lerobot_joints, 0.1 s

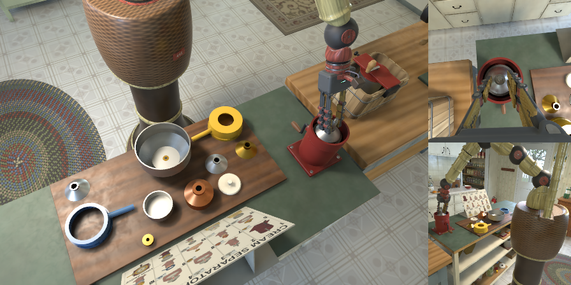R joints -10 52 7 83 -43 21 -106, 808 71 187, 38 -18 -90, -42 -91 1, 39. Torso joints 463. Base. Camera 847 -585 907, -32 42 -85, 76 64 3
{"j1.pos": -10.2, "j2.pos": 52.5, "j3.pos": 7.1, "j4.pos": 83.4, "j5.pos": -43.2, "j6.pos": 21.2, "j7.pos": -106.5, "grip.pos": 30, "t1.pos": 463.0, "forward.pos": 0.0, "left.pos": 0.0, "turn_left.pos": 0.0}

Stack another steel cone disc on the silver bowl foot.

{"j1.pos": -10.1, "j2.pos": 52.3, "j3.pos": 7.1, "j4.pos": 83.5, "j5.pos": -43.2, "j6.pos": 21.2, "j7.pos": -106.5, "grip.pos": 33, "t1.pos": 463.0, "forward.pos": 0.1, "left.pos": 0.1, "turn_left.pos": 0.0}
